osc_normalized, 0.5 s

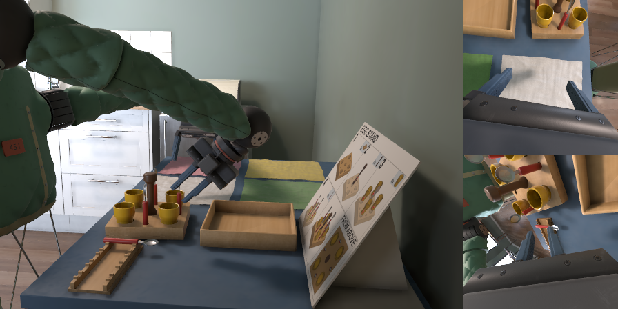R 675 -170 126, -70 -10 -71, 71 -9 -70, 27. L 591 182 119, -2 -57 -82, -100 4 0, 109. Base. Camera 976 -1058 419, -20 95 -22, 98 21 2

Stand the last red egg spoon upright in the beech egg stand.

[-0.030, -0.106, -0.014, -0.356, -0.059, -0.370, 0.51, -0.001, 0.002, 0.000, 0.000, 0.000, 0.000, -0.98, 0.000, 0.000, 0.000]
